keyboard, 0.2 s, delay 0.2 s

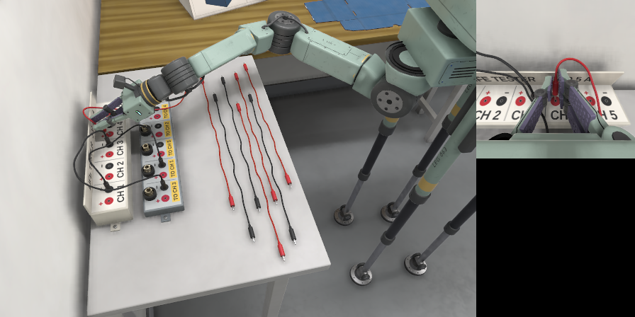R -352 671 637, -86 47 -18, -20 0 98, 10. Base. Camera 772, 0 79 61, 100 0 0

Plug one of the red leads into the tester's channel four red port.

> f3 x2
